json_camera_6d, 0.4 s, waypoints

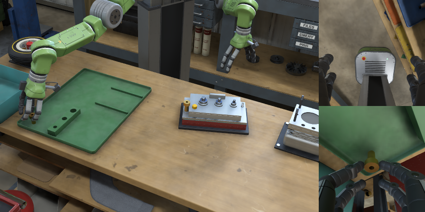R -479 31 1510, -35 84 42, 44 54 -72, 23, tips 18 -19 147, 18 19 147, -18 19 146, -18 -19 146. L 347 -189 1826, -2 80 60, -84 31 -44, 126, tips 18 74 147, 18 -74 147, -18 -74 147, -18 74 147. Base. Camera 984, 2 -80 -60
{"right": {"position": [-0.479, 0.031, 1.510], "rotation": [0.824, 0.066, 0.563, 0.445, 0.539, -0.715], "gripper": 0.023, "thumb": [0.018, -0.019, 0.147], "index": [0.018, 0.019, 0.147], "middle": [-0.018, 0.019, 0.146], "ring": [-0.018, -0.019, 0.146]}, "left": {"position": [0.347, -0.189, 1.826], "rotation": [0.542, 0.510, -0.667, -0.840, 0.311, -0.445], "gripper": 0.126, "thumb": [0.018, 0.074, 0.147], "index": [0.018, -0.074, 0.147], "middle": [-0.018, -0.074, 0.147], "ring": [-0.018, 0.074, 0.147]}, "base": [0.000, 0.000, 0.000]}

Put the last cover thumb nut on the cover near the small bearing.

{"right": {"position": [-0.479, 0.031, 1.510], "rotation": [0.824, 0.066, 0.562, 0.445, 0.539, -0.715], "gripper": 0.024, "thumb": [0.018, -0.021, 0.146], "index": [0.018, 0.019, 0.146], "middle": [-0.018, 0.013, 0.147], "ring": [-0.018, -0.013, 0.147]}, "left": {"position": [0.347, -0.189, 1.826], "rotation": [0.542, 0.510, -0.668, -0.840, 0.310, -0.446], "gripper": 0.126, "thumb": [0.018, 0.074, 0.147], "index": [0.018, -0.074, 0.147], "middle": [-0.018, -0.074, 0.147], "ring": [-0.018, 0.074, 0.147]}, "base": [0.000, 0.000, 0.000]}
